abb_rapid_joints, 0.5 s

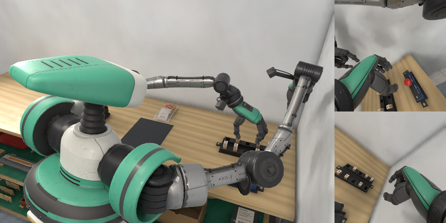R joints 94 39 -32 61 58 -92 -10, 671 -356 293, 3 -1 -100, 96 28 2, 20, tips 15 23 124, 16 72 125, 6 44 74, -10 40 66, -22 39 60. L joints 114 -13 -86 54 101 -57 -6, 510 -280 221, 6 -5 -100, -28 96 -7, 51, tips 15 -14 124, 21 -80 125, 4 -80 125, -12 -80 122, -27 -81 109. Torso joints 186. Base. Camera -299 -538 807, 68 52 -52, 62 -79 2
T_ROB_R: MoveAbsJ [93.6,39.1,-32.4,60.9,58.2,-91.8,-9.7], vmax, fine, tool0;
T_ROB_R: g_MoveTo 20.1;
T_ROB_R: Set_thumb [15.3,22.6,124.0];
T_ROB_R: Set_index [15.6,71.8,124.8];
T_ROB_R: Set_middle [6.1,43.6,73.7];
T_ROB_R: Set_ring [-10.1,40.2,66.1];
T_ROB_R: Set_little [-21.6,38.8,59.5];
T_ROB_L: MoveAbsJ [113.9,-13.3,-86.1,54.0,101.2,-57.1,-6.3], vmax, fine, tool0;
T_ROB_L: g_MoveTo 50.6;
T_ROB_L: Set_thumb [15.2,-14.1,123.8];
T_ROB_L: Set_index [20.9,-79.6,125.2];
T_ROB_L: Set_middle [4.4,-79.7,125.2];
T_ROB_L: Set_ring [-12.4,-79.8,121.7];
T_ROB_L: Set_little [-27.4,-81.4,109.0];
Set_torso [185.9];
Set_base [0.0,0.0,0.0];

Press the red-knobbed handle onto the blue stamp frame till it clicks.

Stop;
